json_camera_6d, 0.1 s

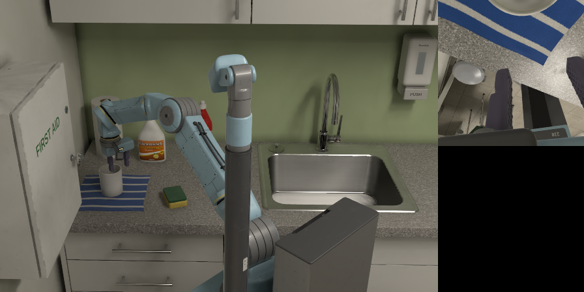R -358 72 1852, 0 89 45, 77 -29 57, 48. Base. Camera 1957, 0 -89 -45
{"arm": {"position": [-0.358, 0.072, 1.852], "rotation": [-0.642, -0.347, 0.684, 0.767, -0.287, 0.574], "gripper": 0.048}, "base": [0.000, 0.000, 0.000]}

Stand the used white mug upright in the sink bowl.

{"arm": {"position": [-0.366, 0.076, 1.858], "rotation": [-0.641, -0.351, 0.682, 0.767, -0.285, 0.574], "gripper": 0.048}, "base": [0.000, 0.000, 0.000]}
